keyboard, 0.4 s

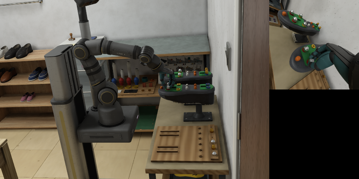R 102 598 1463, -1 100 0, 93 1 37, 11, tips 14 27 104, 20 49 106, 6 51 105. Base. Camera 790, -4 38 92, 99 11 0

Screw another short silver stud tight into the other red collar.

> r2 e46 x11
